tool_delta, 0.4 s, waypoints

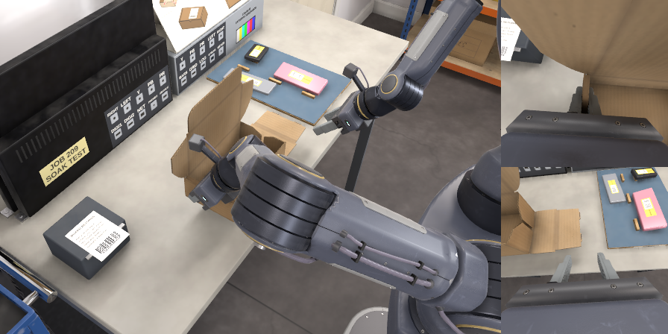R 203 786 872, -57 74 36, 53 0 85, 49. L -89 794 649, -50 81 31, 52 0 85, 9. Base. Camera 875, 2 74 68, 100 -3 0

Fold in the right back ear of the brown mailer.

R465512534499500501500 L503501503499500502491 B500500500
